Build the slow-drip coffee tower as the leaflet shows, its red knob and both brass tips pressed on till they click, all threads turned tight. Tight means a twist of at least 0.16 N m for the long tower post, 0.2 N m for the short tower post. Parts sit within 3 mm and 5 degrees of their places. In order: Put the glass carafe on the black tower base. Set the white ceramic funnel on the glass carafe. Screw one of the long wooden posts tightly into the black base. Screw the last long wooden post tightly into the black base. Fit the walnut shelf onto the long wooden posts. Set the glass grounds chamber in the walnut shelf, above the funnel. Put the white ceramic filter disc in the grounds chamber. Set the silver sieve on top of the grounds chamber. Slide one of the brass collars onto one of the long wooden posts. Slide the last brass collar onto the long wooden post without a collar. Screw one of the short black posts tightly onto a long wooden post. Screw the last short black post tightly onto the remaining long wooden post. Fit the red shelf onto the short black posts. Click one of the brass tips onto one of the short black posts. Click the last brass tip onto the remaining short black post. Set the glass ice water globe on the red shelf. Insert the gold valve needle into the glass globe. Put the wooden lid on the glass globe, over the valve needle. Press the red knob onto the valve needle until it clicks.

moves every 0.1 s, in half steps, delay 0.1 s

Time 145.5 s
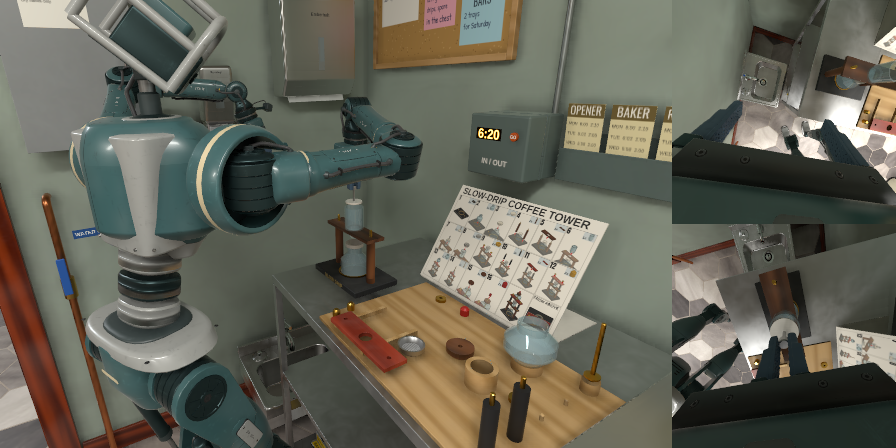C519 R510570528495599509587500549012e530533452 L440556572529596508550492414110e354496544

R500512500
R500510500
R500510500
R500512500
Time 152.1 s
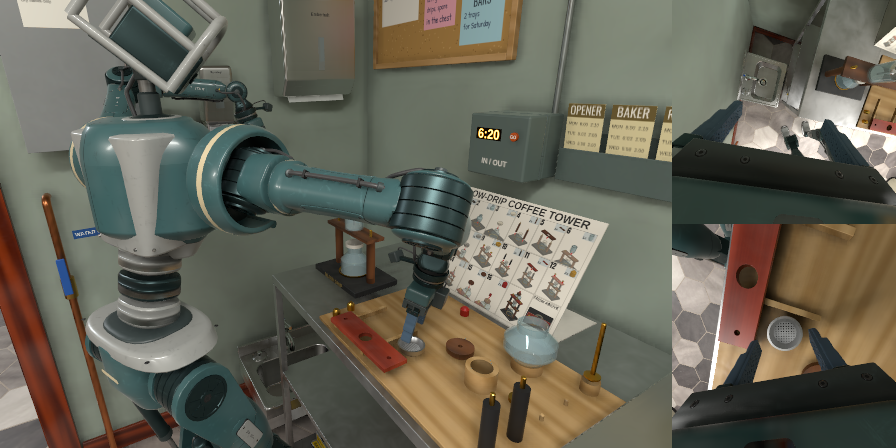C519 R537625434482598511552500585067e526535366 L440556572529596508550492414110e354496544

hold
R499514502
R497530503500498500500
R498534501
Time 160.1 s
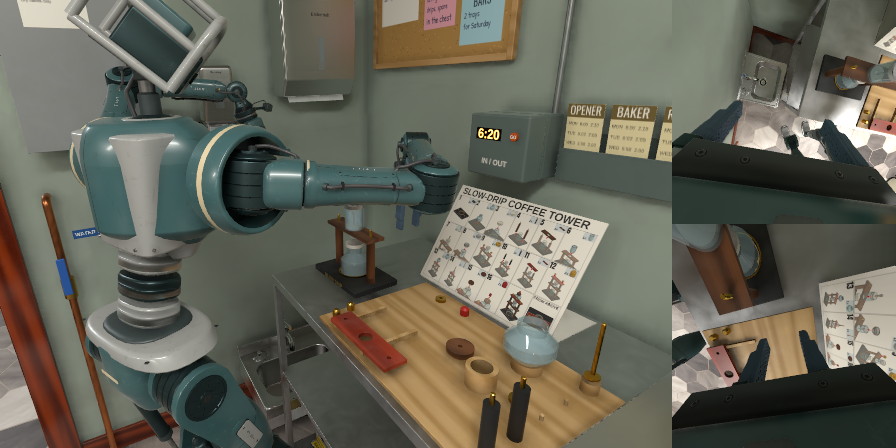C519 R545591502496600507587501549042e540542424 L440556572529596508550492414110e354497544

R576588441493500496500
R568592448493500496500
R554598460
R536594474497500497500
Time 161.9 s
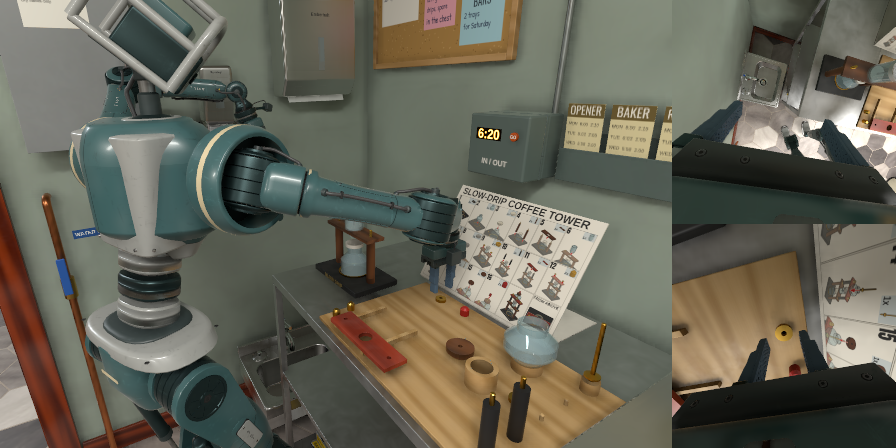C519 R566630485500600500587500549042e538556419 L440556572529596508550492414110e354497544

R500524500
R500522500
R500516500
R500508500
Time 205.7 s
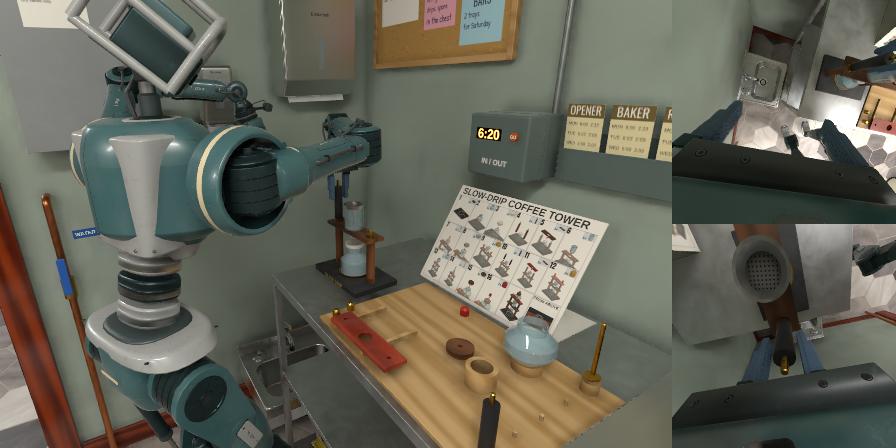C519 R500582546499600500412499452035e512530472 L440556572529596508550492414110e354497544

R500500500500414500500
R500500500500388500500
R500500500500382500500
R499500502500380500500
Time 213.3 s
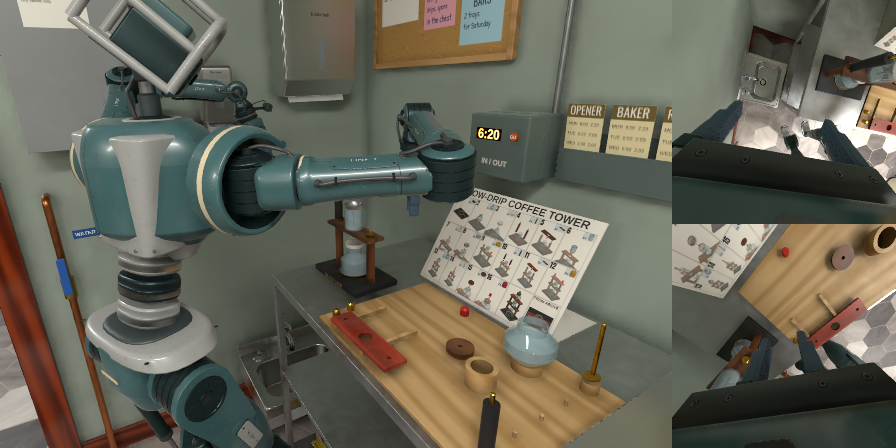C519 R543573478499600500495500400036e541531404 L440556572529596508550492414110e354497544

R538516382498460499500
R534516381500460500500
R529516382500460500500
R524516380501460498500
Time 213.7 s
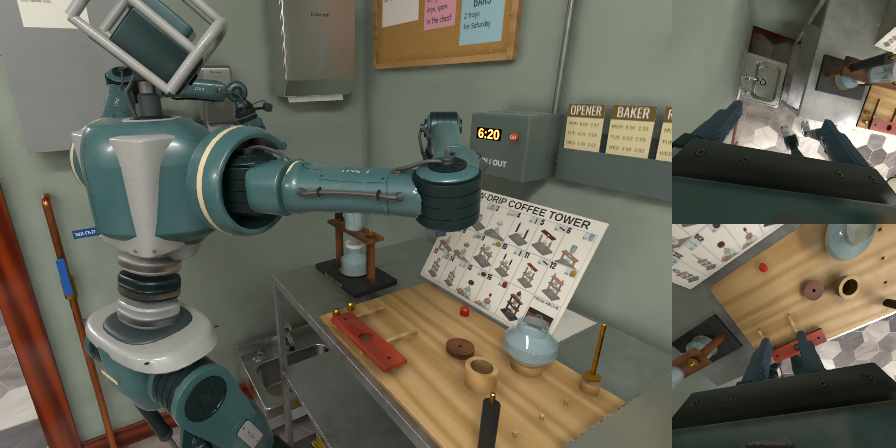C519 R552576449499600500528500404036e535534381 L441556572529596508550492414110e354497544

R522516380501460498500
R517518380498460499500e436508413
R513520379498458499500e432514422 Le500500500
R509522380500458500500
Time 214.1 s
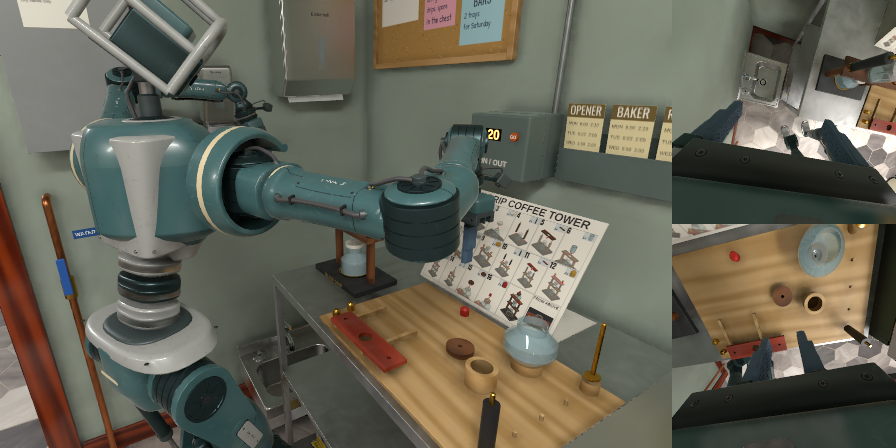C519 R556580424500600500555500416036e522535361 L440556572529596508550492414110e354497544

R505522379500458500500
R501524378498456499500
R499526380498456499500e422508450
R494530383500456500500e421512456
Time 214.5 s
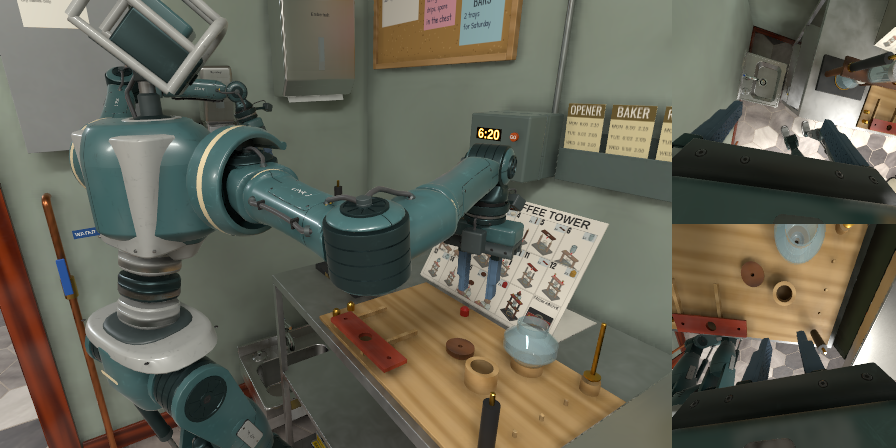C519 R556584401500600500575500434036e506537346 L440556572529596508550492414110e354497544

R491532386500456500500e423510463
R489536392500458500500e431506471
R488538406498464499500e442504478
R492538438498476499500e464506488
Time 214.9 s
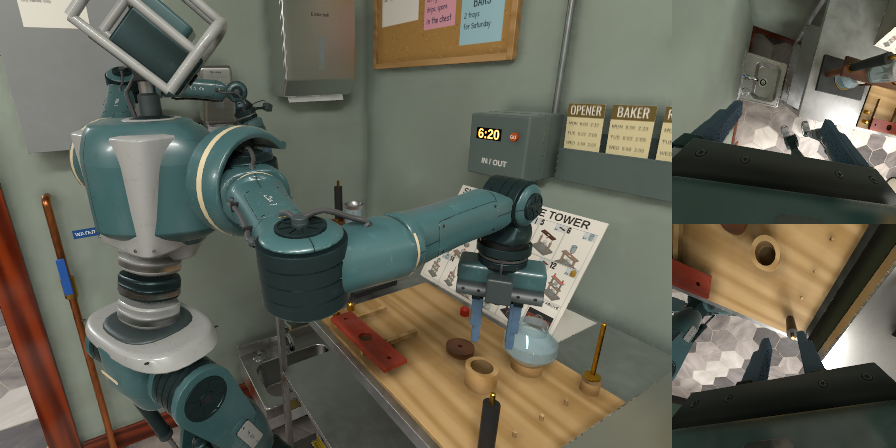C519 R554592374500600500593500463036e490539339 L440556572529596508550492414110e354497544

R494536467500486500500
R499528489
R501520498
hold
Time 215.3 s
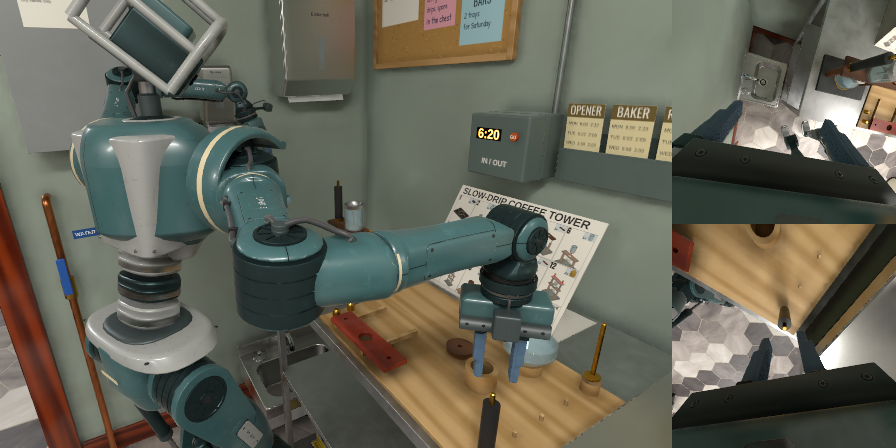C519 R553599368500600500596500472036e485540337 L440556572529596508550492414110e354497544

hold
hold
R501520502
R503540505498498499500
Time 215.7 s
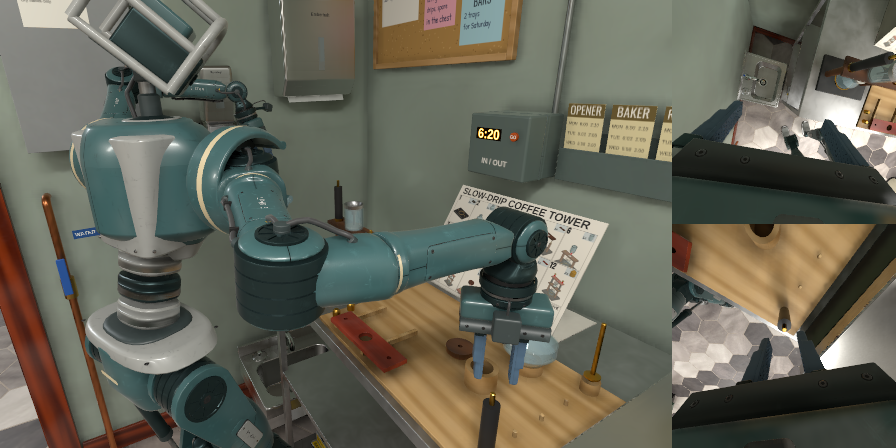C519 R553599368500600500596500472036e485541337 L440556572529596508550492414110e354497544

R503554503e511514505
R502560501
R502564501
R500562500
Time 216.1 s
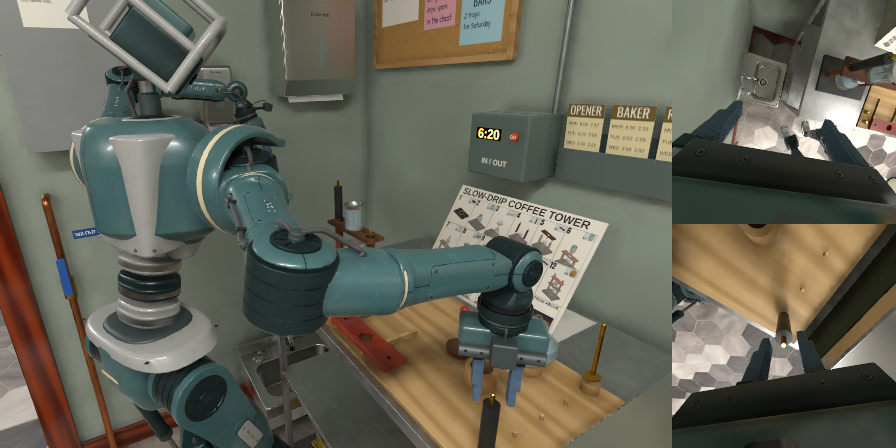C519 R554610368500600499596500473036e487542338 L441556572529596508550492414110e354496544

R500546500
R500530500e505514503
R500516500e498508499
R500508500e500504500
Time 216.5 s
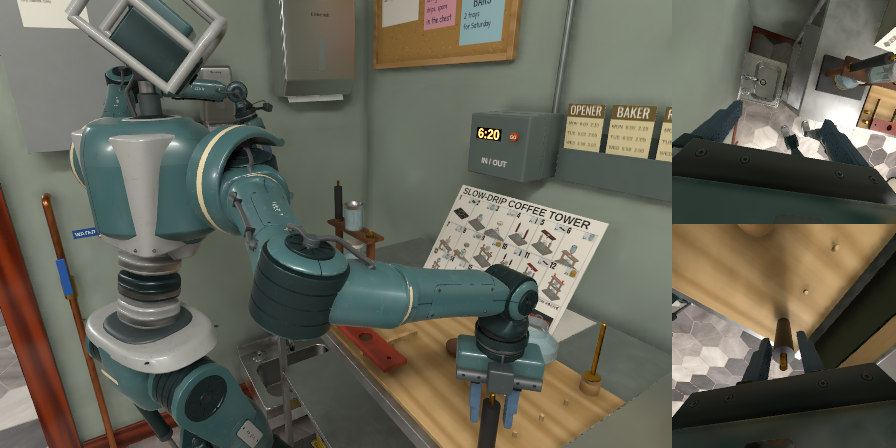C519 R554620368500600499596500473036e489544338 L440556572529596508550492414110e354497544

hold
R500500500500500500477
hold
hold
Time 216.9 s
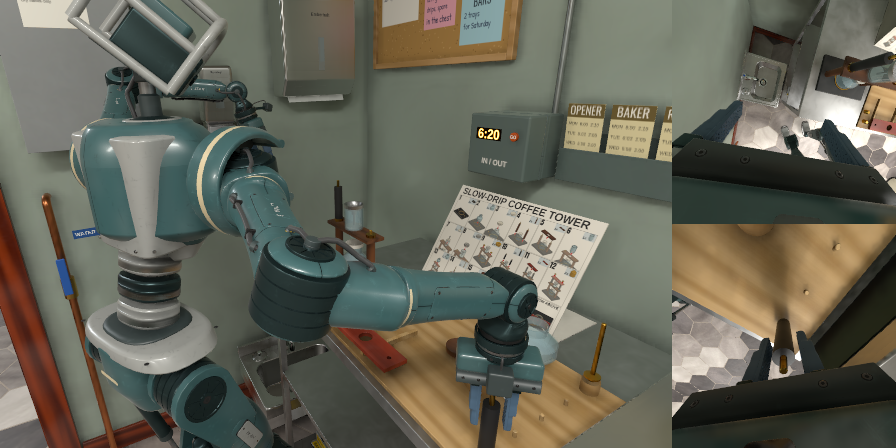C519 R554621368500600499596500473030e489545338 L440556572529596508550492414110e354497544

hold
hold
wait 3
R500478500
R500458506500498500500
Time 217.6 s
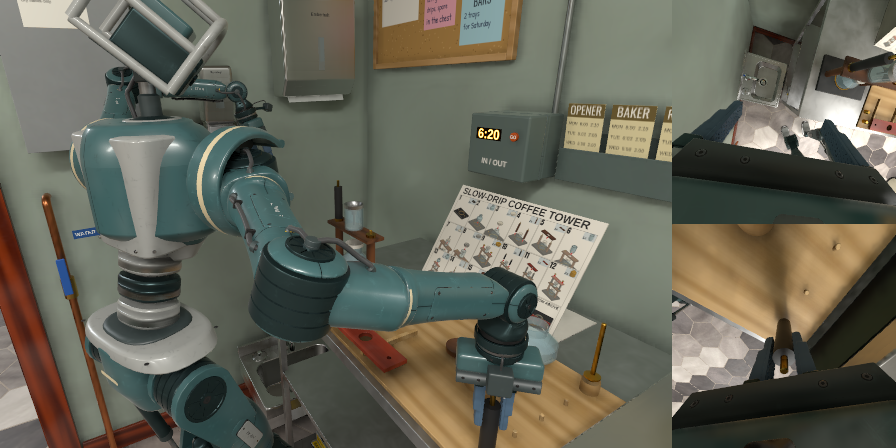C519 R554621368500600499596500473024e489545338 L440556572529596508550492414110e354497544

R504448526500488500500
R505446551500474500500e521494508
R508446579500462500500e538494514
R509446598500454500500e551490520
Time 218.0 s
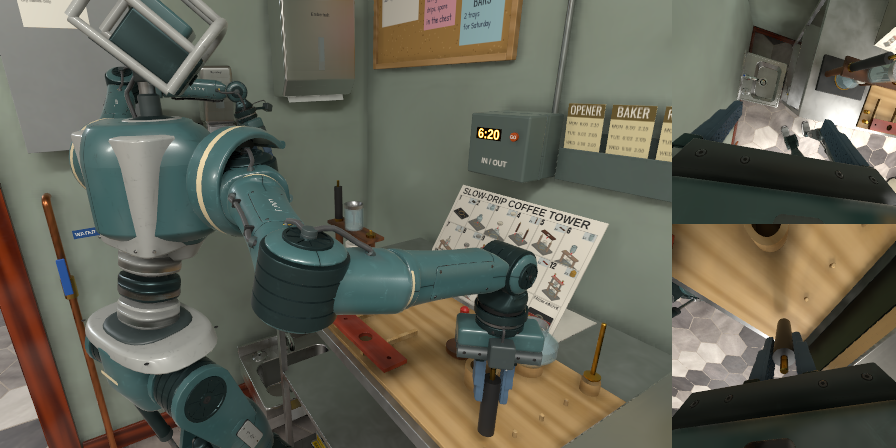C519 R554613372500600500598500479024e490542339 L440556572529596508550492414110e354497544

R507450605500450500500e559492526
R504452609500448500500e565496534
R500456610500448500500
R497458611500448500500
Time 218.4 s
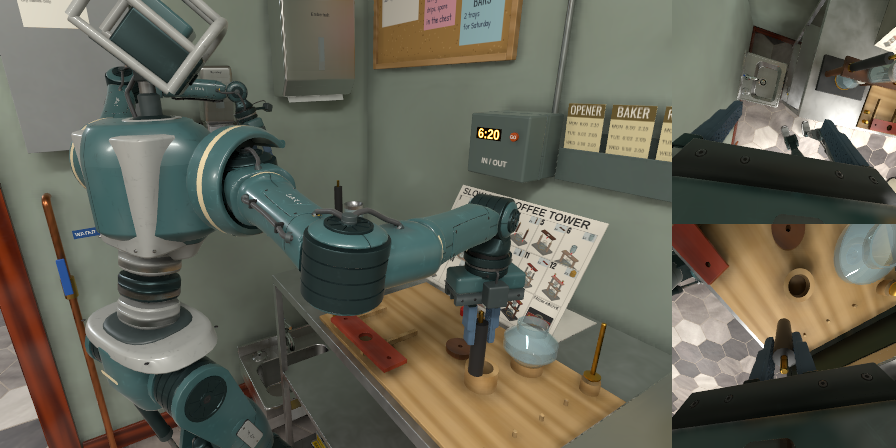C519 R556602392500600499599500513024e502541344 L440556572529596508550492414110e354497544

R496460611499450502500
R491460611501450502500
R487462612502450501500
R483464611500448500500
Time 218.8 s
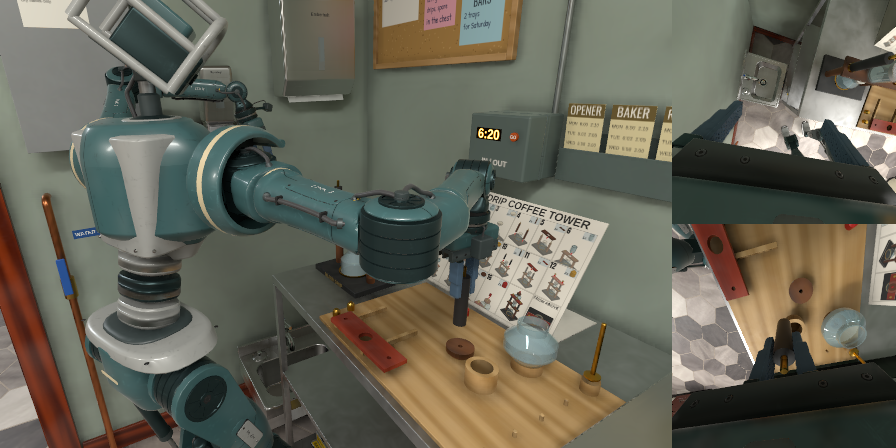C519 R555593416500600499588501548024e517538355 L440556572529596508550492414110e354497544

R479464610500448500500
R477464610500450500500
R473466611502450501500
R471468610502450501500
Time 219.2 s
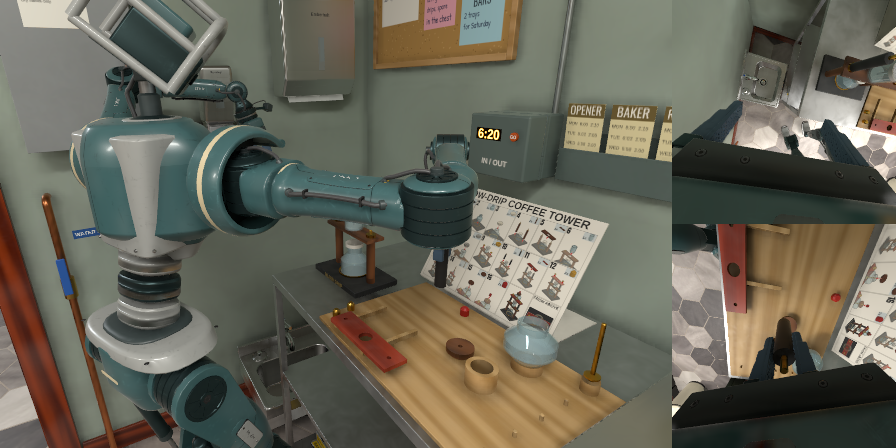C519 R552585440500600499563501578024e530535372 L441556572529596508550492414110e354497544

R467470609500450500500e537474595
R463470608500450500500
R459470607501450498500
R455472606500450500500
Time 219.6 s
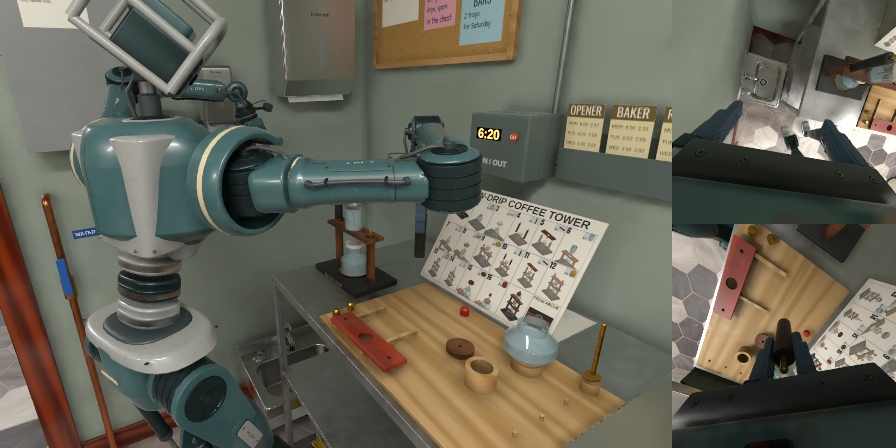C519 R544577466499600499526501597024e539530392 L441556572528596508550492414110e354497544

R452474603500448500500
R448476602502448501500
R444480601502448501500e491480603
R443484597500450500500e484478601
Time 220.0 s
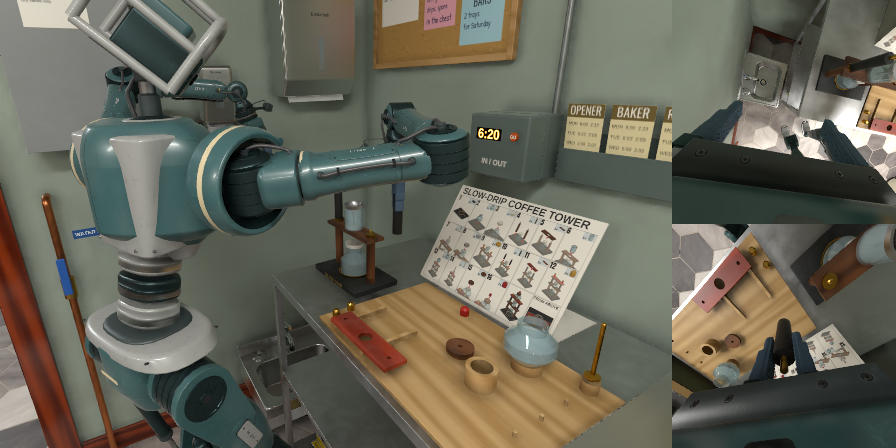C519 R534572488500600499488501599024e541526415 L441556572529596508550492414110e354497544

R446492585501454498500
R455502569502462501500
R472516542502476501500
R489526520500490500500
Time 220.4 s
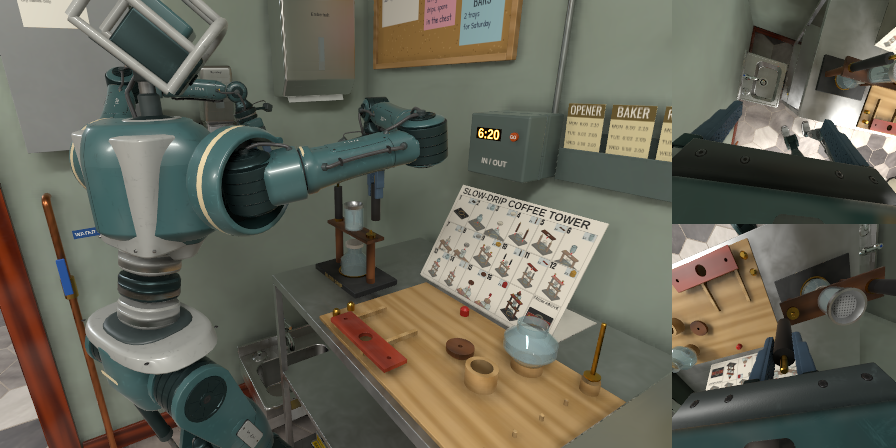C519 R523570507500600499456501590024e537523434 L440556572529596508550492414110e354497544

R497526505
R500518500
R500510500
hold
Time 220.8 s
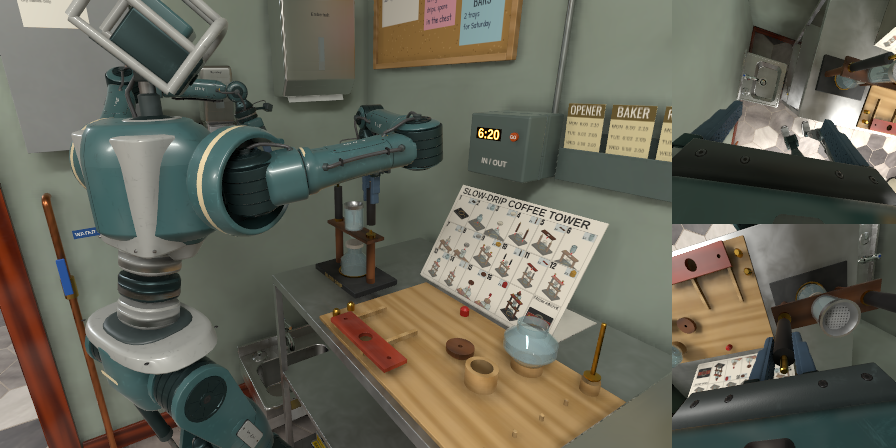C519 R521575509500600499451501587024e536525437 L441556572529596508550492414110e354497544

hold
hold
R500502500
R500506500501500502500
R498510501
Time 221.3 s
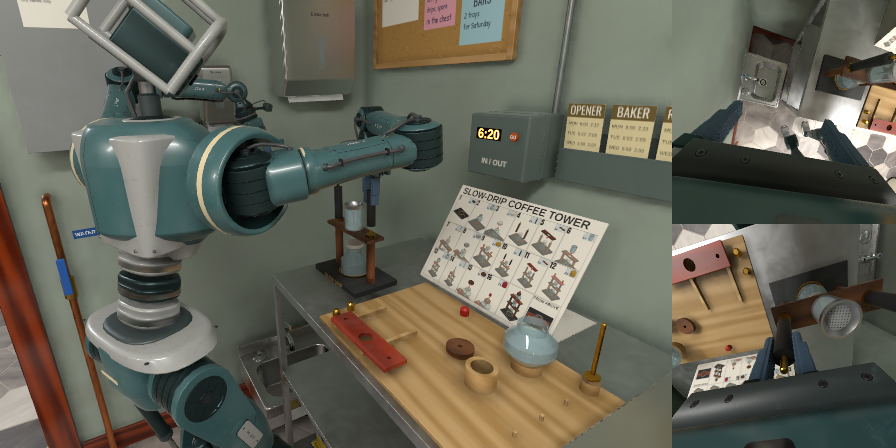C519 R521576510500600499452501588024e536526437 L440556572529596508550492414110e354497544

R498512501
R500512500
R500510500
R500510500
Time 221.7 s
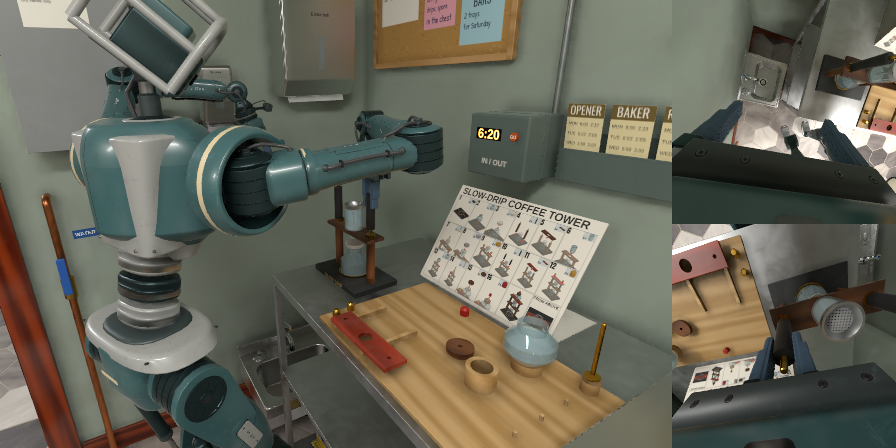C519 R521579510499600499452500588024e537527437 L440556572529596508550492414110e354497544

R500510500
R500512500
R500512500
R500512500
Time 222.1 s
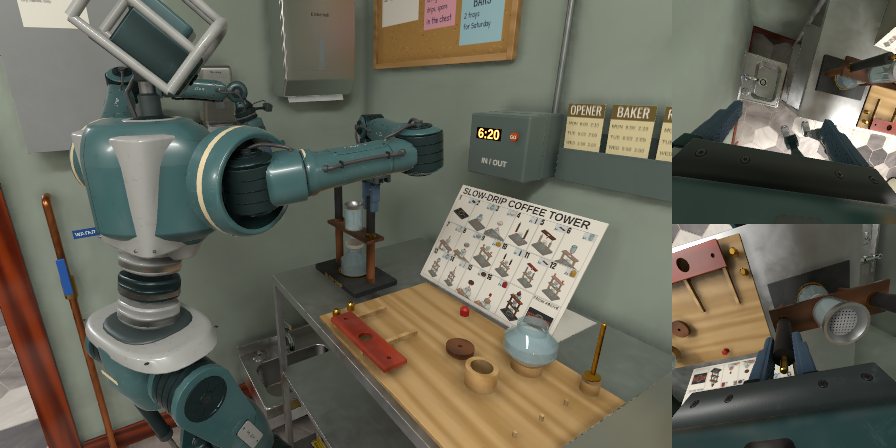C519 R521581510499600499452500588024e537528437 L440556572529596508550492414110e354497544

R500500500
hold
hold
hold
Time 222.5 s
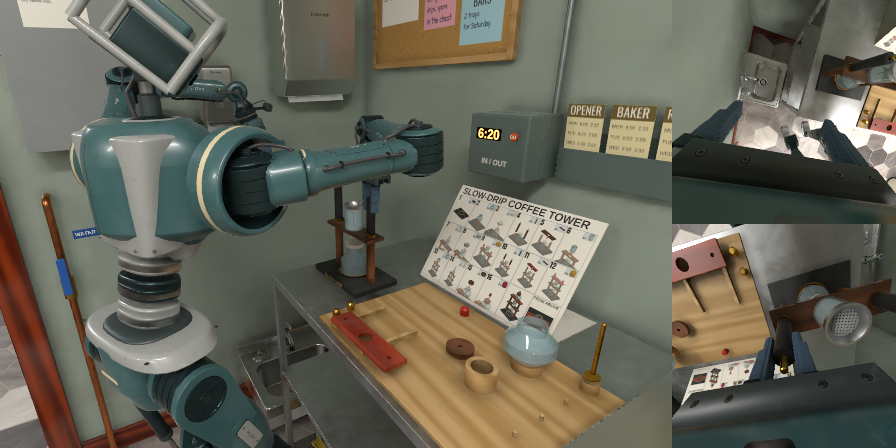C519 R521581510499600499452500588024e537528437 L440556572529596508550492414110e354497544

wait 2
R500500500499546502500
R500502500500594500500
R500502500500614500500
R500502500500616500500
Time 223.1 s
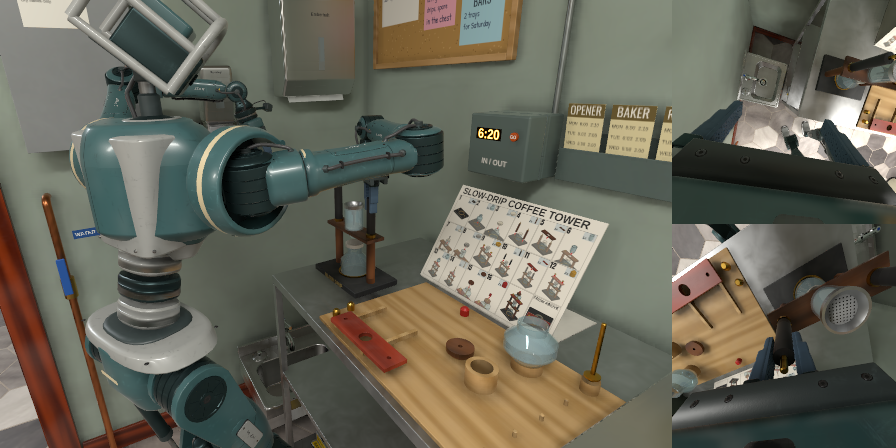C519 R521581510499600500482500598024e537528437 L440556572529596508550492414110e354497544

R500502500500618500500
R500502500500618500500e499488498
R501502498500616500500
R499502498500616500500
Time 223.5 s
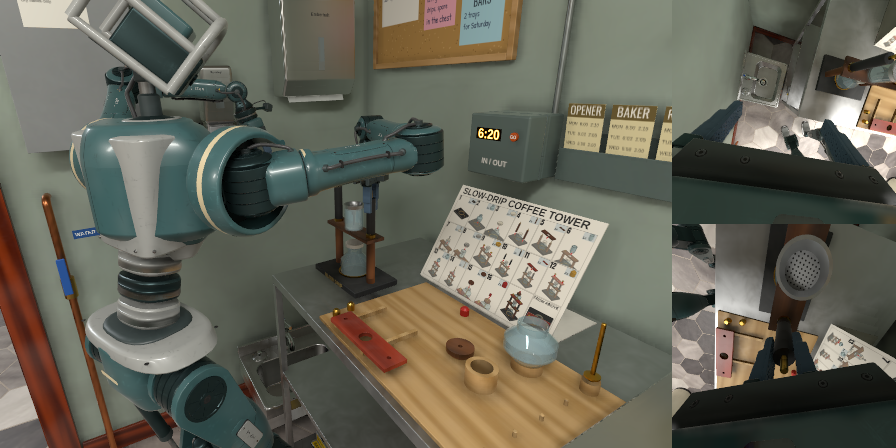C519 R521581510500600500563500578024e537527436 L440556572529596508550492414110e354497544

R499502498500616500500
R499502498498616499500
R498502499498618499500
R499502498498618499500
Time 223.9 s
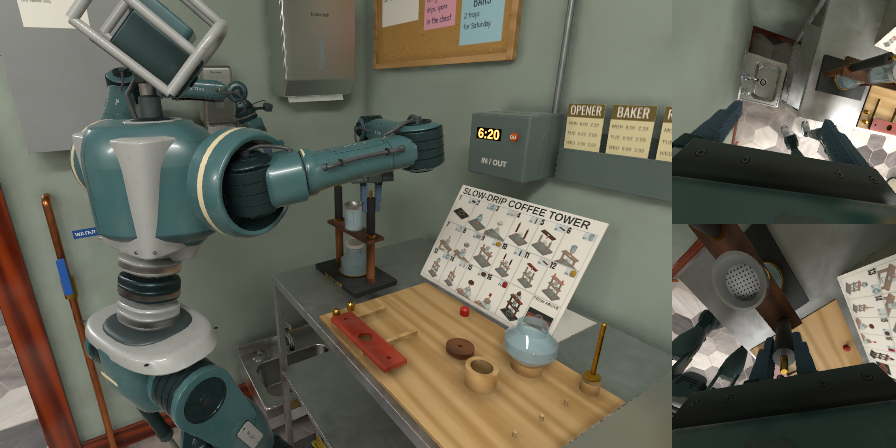C519 R521581510500600500600500505024e536526436 L441556572529596508550492414110e354497544

R499502498498616499500
R496502499498616499500e497486503
R496502499498616499500
R496502499498616501500
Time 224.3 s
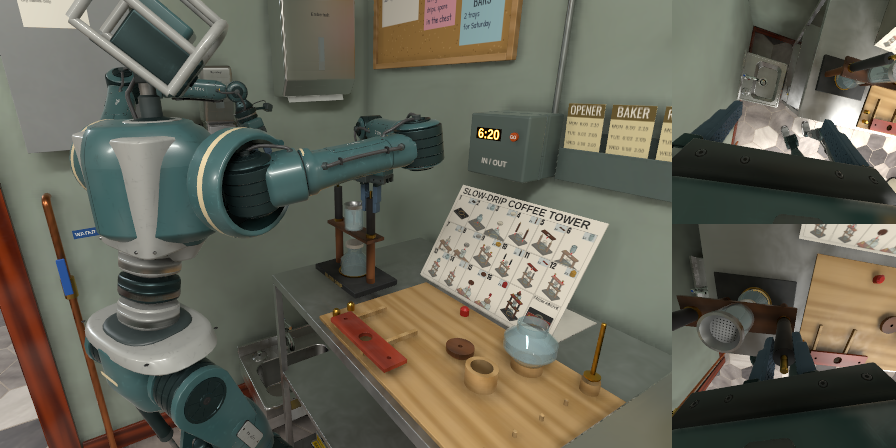C519 R521581510501600500577499436024e536525436 L441556572529596508550492414110e354497544

R496502499498616501500
R496502499498616501500
R496502499498616501500
R496502501498618501500
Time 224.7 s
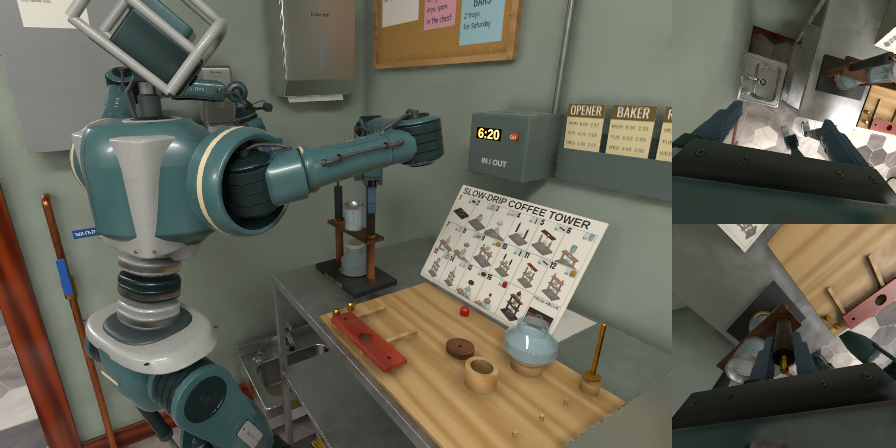C519 R521581510500600499492499400024e536523437 L441556572529596508550492414110e354497544

R496502501498618501500
R496502501498608501500
R496502501498568501500e497490503
R498502501499526502500
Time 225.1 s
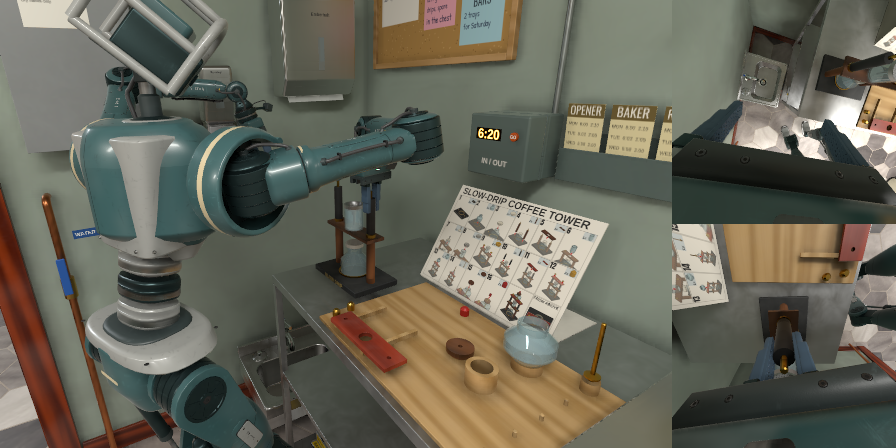C519 R521581509500600499420499439024e536523437 L441556572529596508550492414110e354497544

hold
hold
R500500500500500500500
hold
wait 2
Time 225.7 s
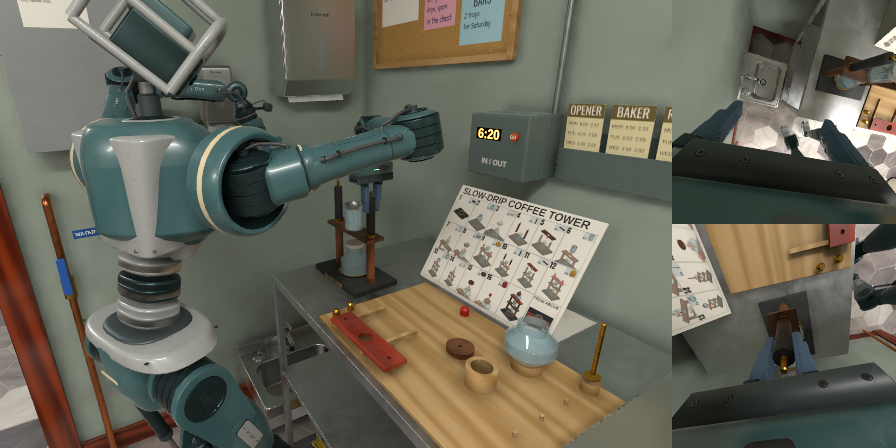C519 R521581509500600499414499450024e536521437 L440556572529596508550492414110e354497544

R499500502500500500511
hold
R500500500
hold
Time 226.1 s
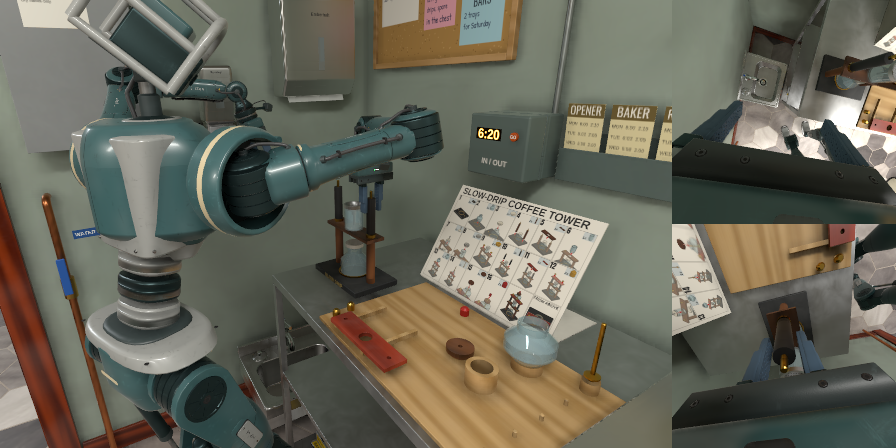C519 R521581510500600499414499450035e536521437 L440556572529596508550492414110e354497544

R500500500500496500500
R498500499498458501500
R498502499498410501500
R498502499499384502500
